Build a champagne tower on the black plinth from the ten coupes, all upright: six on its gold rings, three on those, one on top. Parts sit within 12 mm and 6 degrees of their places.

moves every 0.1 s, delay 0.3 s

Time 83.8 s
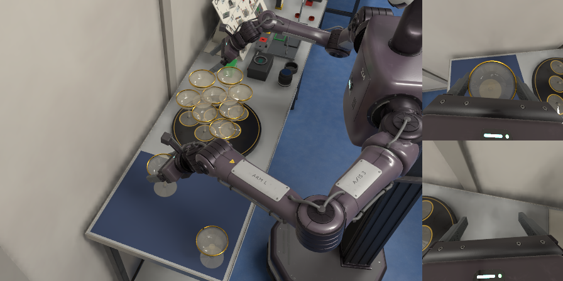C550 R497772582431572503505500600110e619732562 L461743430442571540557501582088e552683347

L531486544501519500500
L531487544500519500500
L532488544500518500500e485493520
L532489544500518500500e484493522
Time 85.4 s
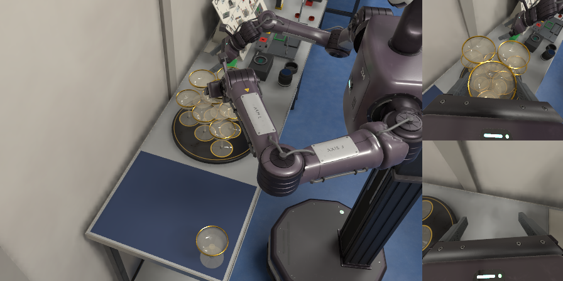C550 R497772582431572503505500600110e619732562 L505730497484572568597500523088e535678376

L500502502
L499507505
L499511505
L499513504
L500513502
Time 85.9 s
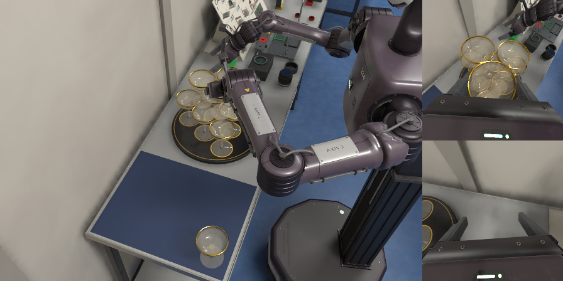C550 R497772582431572503505500600110e619732562 L505731497484572568597499523088e535679377

L501511500
L502506498
L501502499500500501515
hold
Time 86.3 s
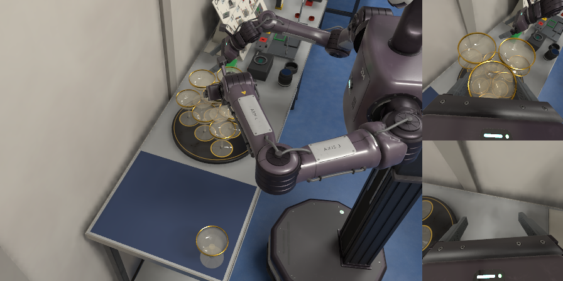C550 R497772582431572503505500600110e619732562 L504737500484572568597499523088e534681379

hold
hold
L501500499500500500500
hold
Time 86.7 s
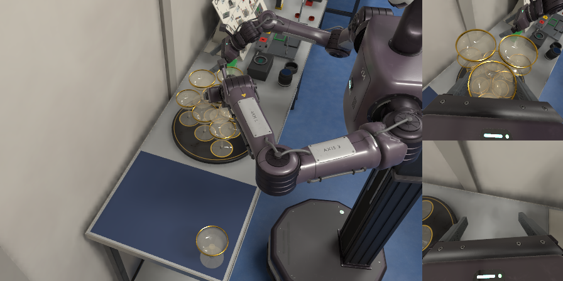C550 R497772582431572503505500600110e619732562 L505739500484572568597500523088e534682380

hold
hold
hold
L501494497
L502488494
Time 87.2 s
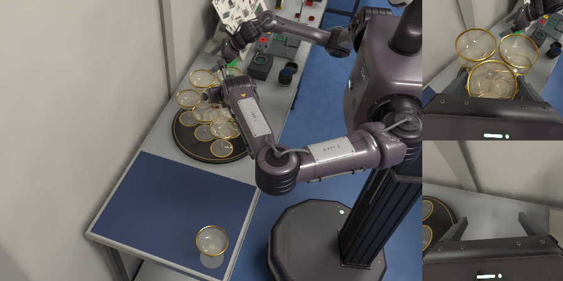C550 R497772582431572503505500600110e619732562 L505739500484572568597500523103e534682380

L503478489
L504472483500499500507
L503471471500498500500
L502475459500496500500
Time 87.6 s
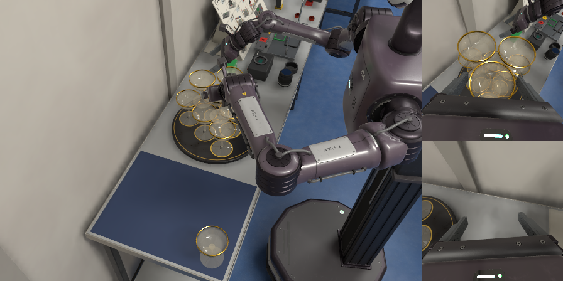C550 R497772582431572503505500600110e619732562 L505736498484572568597500523103e534681379

L501484450500492499500
L500494445500489499500e524496457
L499501445500486500500
L498505447499483500500
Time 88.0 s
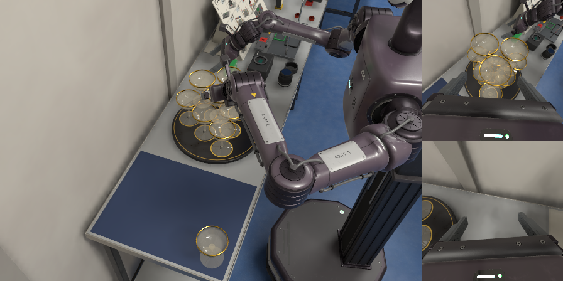C550 R497772582431572503505500600110e619732562 L505724484480572567596500528110e538676368

L498509450499482499500
L498512451499482499500
L497513452499481499500
L497513452499481500500
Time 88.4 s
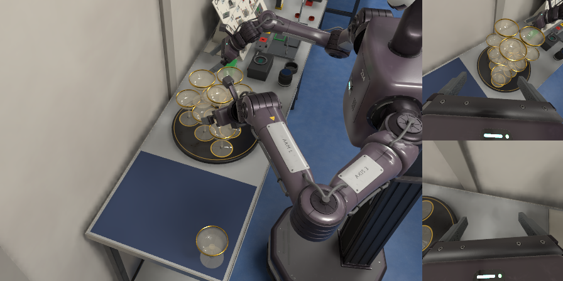C550 R497772582431572503505500600110e619733562 L505725463468572562589500546110e550676349

L498514453500481500500e528500479
L498516453500481500500
L498517453499482499500
L498518453499482499500
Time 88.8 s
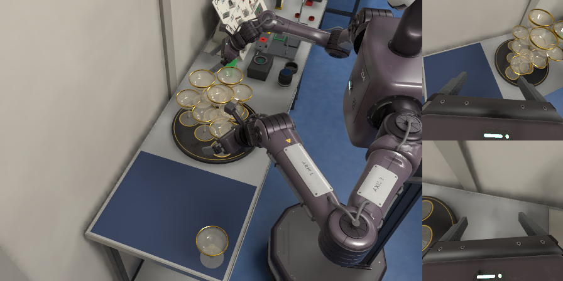C550 R497772582431572503505500600110e619733562 L503731440451573548570500572110e563678338

L498518453499481500500
L498519453499481500500
L498520452500482500500
L499522449500484500500
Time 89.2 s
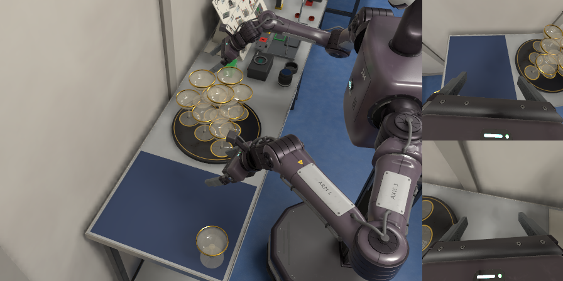C550 R497772582431572503505500600110e619732562 L502739419440574532547499588110e576679330

L499524448499486499500
L498524451499489500500
L499522459500493500500
L500519467500497500500
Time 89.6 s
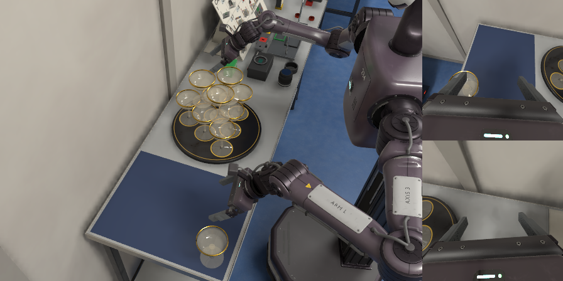C550 R497772582431572503505500600110e619732562 L501748398435574515522500598110e588680326

L499513477
L500508487500499500500
L501503495
L501501499
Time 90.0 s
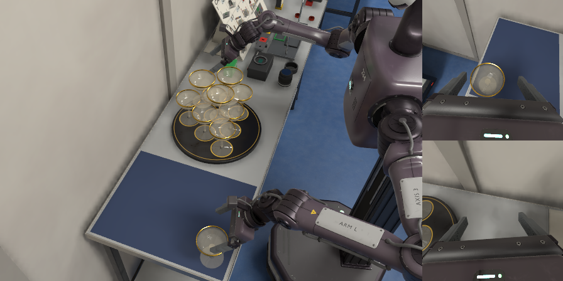C550 R497772581431572503505500600110e619732562 L500758381434575509513500599110e597678324

hold
hold
hold
hold
L501499501
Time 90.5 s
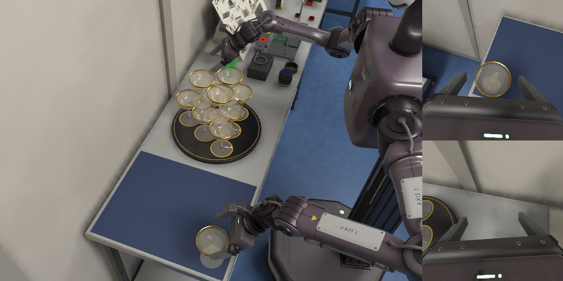C550 R497772581431572503505500600110e619732562 L500759378434575508512500599110e598678324

hold
L500499501
hold
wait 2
L499505500
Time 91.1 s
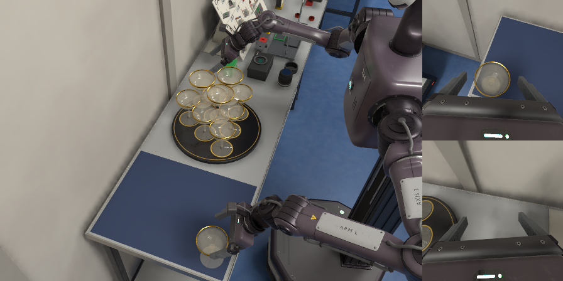C550 R497772581431572503505500600110e619732562 L500759379434575508513500599110e598678324

L496512500
L494518500
L493520501
L493518501
L495514501500500501472
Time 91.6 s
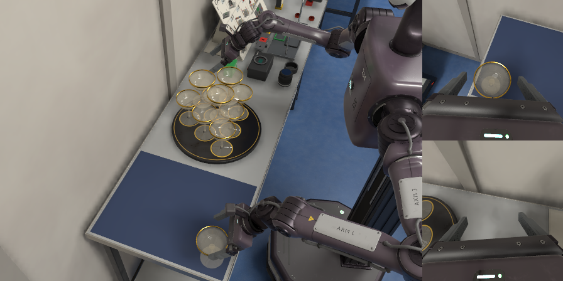C550 R497772581431572503505500600110e619732562 L499762379434575508513500599110e596679324

L498509500
L500504500
L500501500
hold
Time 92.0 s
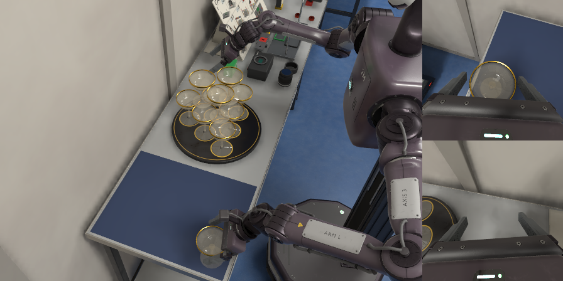C550 R497772581431572503505500600110e619732562 L495770380434574508513500599110e590682326

hold
hold
hold
hold
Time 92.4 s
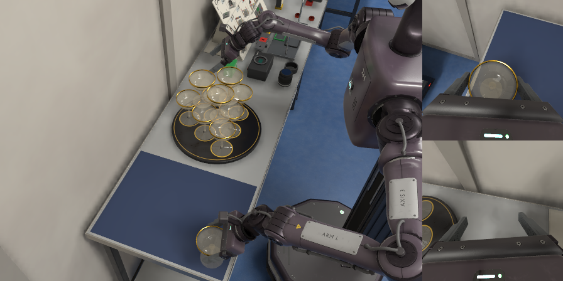C550 R497772581431572503505500600110e619732562 L495771379433574508513500599091e589682326

L501494500
L501487500
L501476501500501500500
L501467503
L501457509500502500500
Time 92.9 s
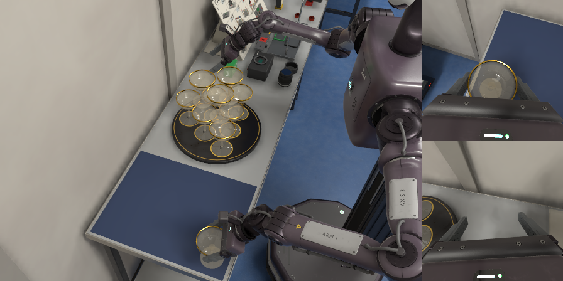C550 R497772581431572503505500600110e619732562 L495771379434574508513500599091e590682326

L501452515500503500500
L501451522500505500500
L500453529500507500500
L501457536500509500500
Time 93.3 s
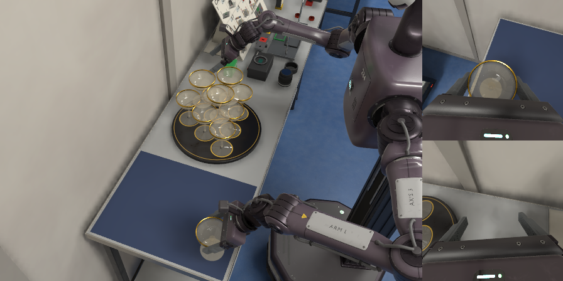C550 R497772581431572503505500600110e619732562 L495757381434574510514500599091e594679325

L501460540500510500500e473496507
Re499497499 L501464543500512500500e470493509
L502468546500514500500e467493512
L503471548500514501500e465493514
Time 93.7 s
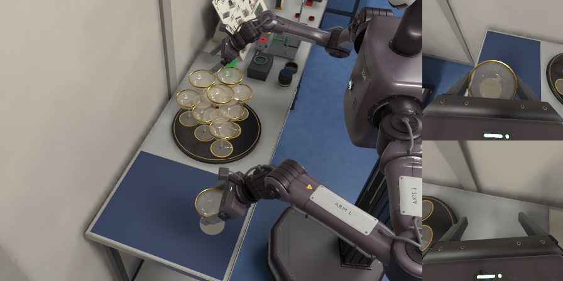C550 R497772581431572503505500600110e619732562 L495737393435575516524500597091e589678326

L503473550501514501500
L503476551501514500500
L504478551500514500500
L504480552500514500500
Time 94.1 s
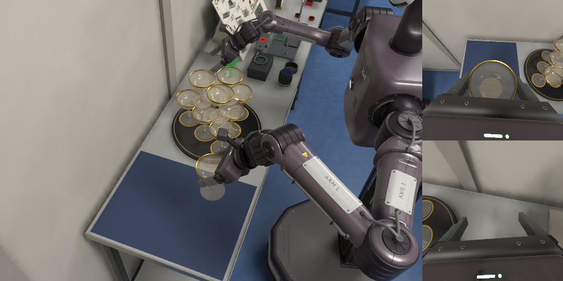C550 R497772581431572503505500600110e619732562 L495723413439574528543501590091e576675330

L504482552501514500500
L504484553501514501500
L505485553500514501500e470489533
L506486553500514500500e472488536
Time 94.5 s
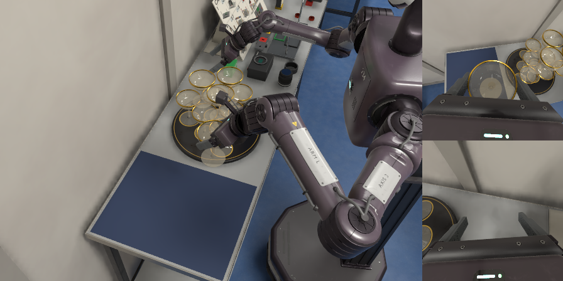C550 R497772582431572503505500600110e619732562 L496714436447575540561500579091e560672340

L506488553500514500500e474491538
L505489553501513500500e477493538
L505490553501512501500
L506492552500510501500
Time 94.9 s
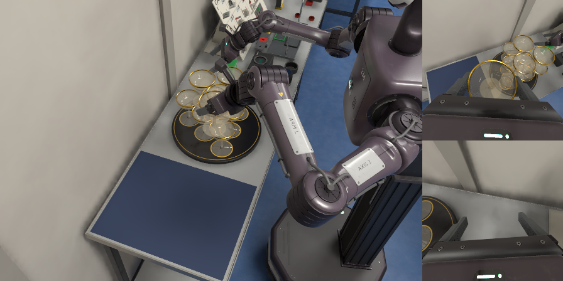C550 R497772582431572503505500600110e619732562 L498707460457575551576500564091e547667354

L506492552500508500500
L505493552501506500500
L505495550501505500500
L504497543
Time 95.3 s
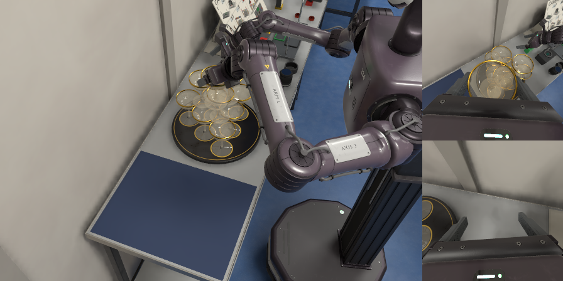C550 R497772582431572503505500600110e619732562 L499704481466574557586501551091e538664372

L504499534500502501500
L503500522
L502500512
L501500504
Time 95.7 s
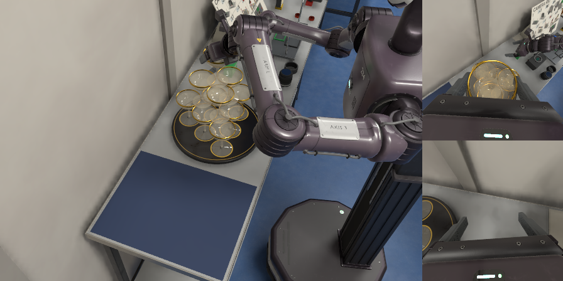C550 R497772582431572503505500600110e619732562 L501702507472575560590500543091e534661392

hold
hold
hold
hold
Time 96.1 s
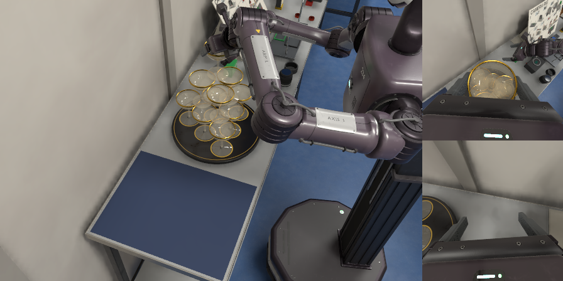C550 R497772582431572503505500600110e619732562 L502703514472574560591501542091e533661399

hold
L502498497
hold
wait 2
L501503498
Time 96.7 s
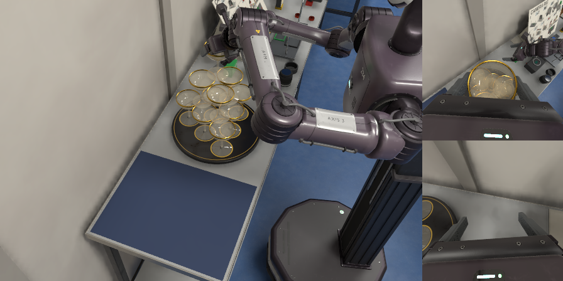C550 R497772582431572503505500600110e619732562 L502703514472574561591501542091e533661399

L501508497
L501512497
L501514498
L501512498
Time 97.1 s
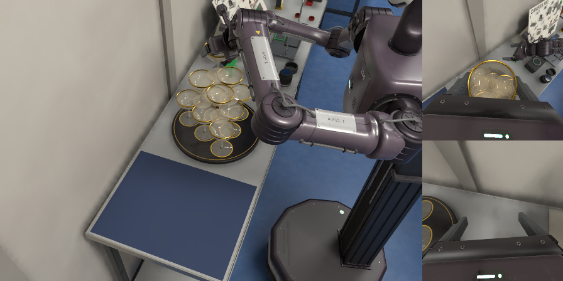C550 R497772582431572503505500600110e619732562 L502704513472574561591501542091e533661398

L501509499
L502506499
L502503498501500500512
L501500498
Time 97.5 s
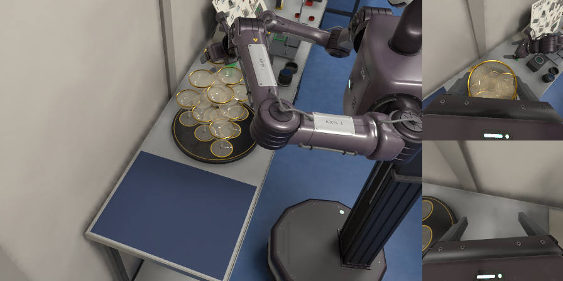C550 R497772582431572503505500600110e619732562 L501710513472574561591501542091e533664397

hold
hold
hold
hold
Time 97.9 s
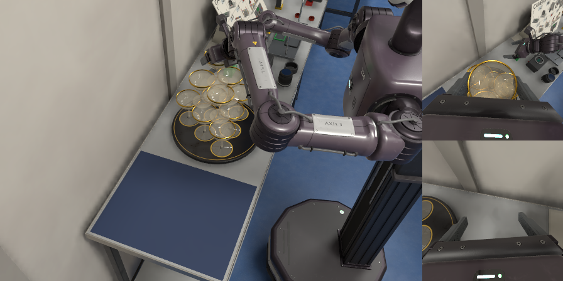C550 R497772582431572503505500600110e619732562 L502711513472574561591500542091e533666397

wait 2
L502495497
L503489495
L504481491
L506474486500500500507
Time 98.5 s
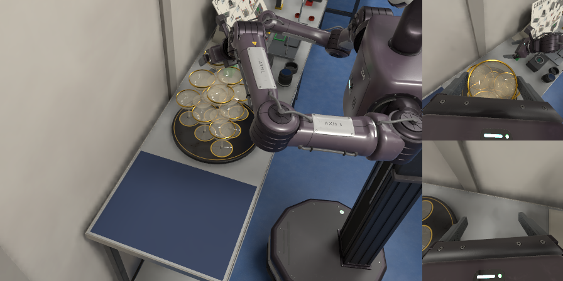C550 R497772582431572503505500600110e619732562 L502711513472574561591500542103e533666397

L508471477
L509471467
L509475459
L508479456
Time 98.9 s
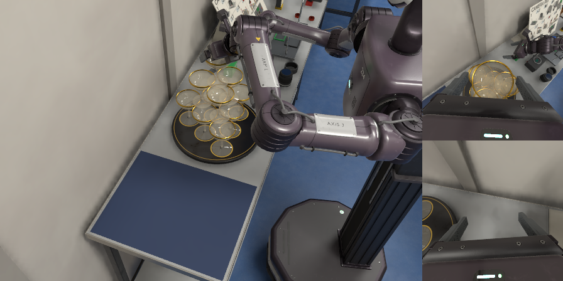C550 R497772582431572503505500600110e619732562 L503704510472574561591500542103e533662394

L507485460
L506490467e509498474
L504494478e507497483
L503497487
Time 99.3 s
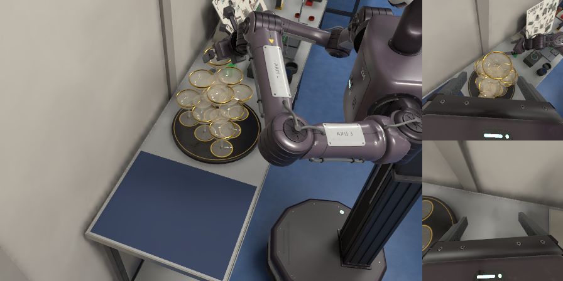C550 R497772582431572503505500600110e619732562 L506693493471574561591500542110e536659380

L502499494
L501499497
hold
hold
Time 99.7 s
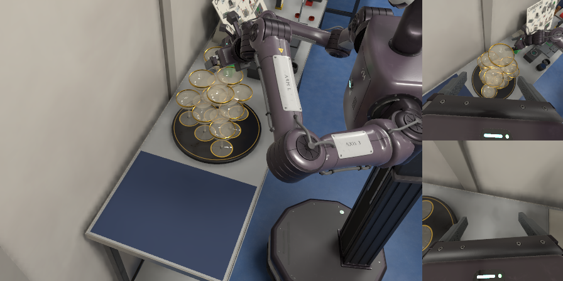C550 R497772582431572503505500600110e619732562 L508690483472574561591500542110e540658371

hold
hold
hold
hold
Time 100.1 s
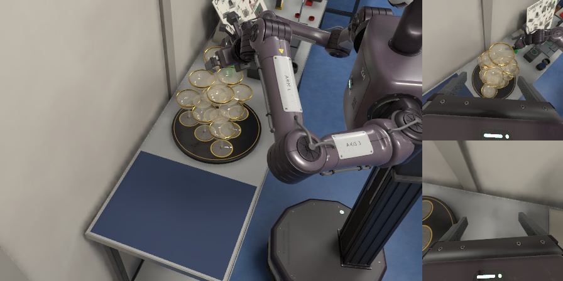C550 R497772582431572503505500600110e619732562 L508690483472574561591500542110e540658370

hold
hold
hold
hold
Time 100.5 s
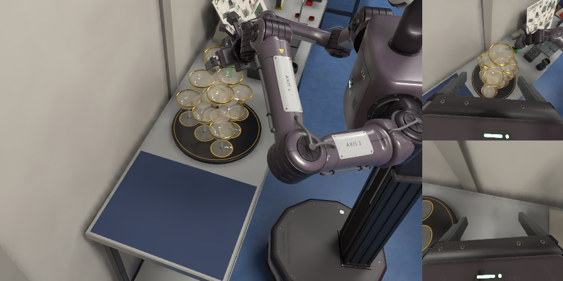C550 R497772582431572503505500600110e619732562 L508690483472574561591500542110e540658370

done
